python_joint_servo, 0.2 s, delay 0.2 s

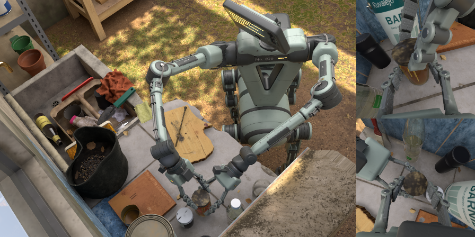R joints -55 137 53 61 139 -70 -47, 716 -295 115, 31 41 -86, 81 -59 1, 63. L joints 110 -8 -121 64 -93 12 -140, 717 -289 50, 55 -69 -47, -79 -62 -1, 63. Torso joints 280. Camera 1181 -175 1303, -55 -15 -82, -5 99 -14
right.servo_j([-0.960, 2.395, 0.922, 1.071, 2.421, -1.220, -0.812])
right.gripper.move(0.063)
left.servo_j([1.917, -0.132, -2.120, 1.113, -1.619, 0.208, -2.442])
left.gripper.move(0.063)
torso.move(0.280)

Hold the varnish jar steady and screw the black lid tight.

right.servo_j([-0.846, 2.385, 0.798, 1.252, 2.319, -1.043, -0.395])
right.gripper.move(0.050)
left.servo_j([1.916, -0.132, -2.116, 1.111, -1.609, 0.212, -2.450])
left.gripper.move(0.050)
